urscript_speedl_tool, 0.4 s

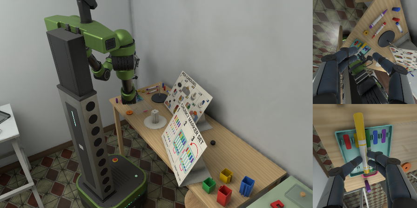R -245 1120 1831, 13 97 -20, 49 -24 -84, 9, tips 0 -14 145, 12 12 146, -12 13 145. L -214 948 1979, 22 92 -34, 89 -33 -32, 35, tips 0 27 146, 12 -26 146, -12 -26 147. Base. Camera 1169, -2 56 83, 100 3 0

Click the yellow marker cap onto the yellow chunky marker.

speedl(in_tool([-0.044, -0.019, 0.033, 0.00, -0.01, 0.02]), a=5) # right
rq_move(255) # right
set_thumb([0.000, 0.000, 0.000]) # right
set_index([0.000, 0.000, 0.000]) # right
set_middle([0.000, 0.000, 0.000]) # right
speedl(in_tool([0.001, 0.001, 0.000, 0.00, 0.00, 0.00]), a=5) # left
rq_move(184) # left
set_thumb([0.000, 0.000, 0.000]) # left
set_index([0.000, 0.000, 0.000]) # left
set_middle([0.000, 0.000, 0.000]) # left
set_base([0.000, 0.000, 0.000])
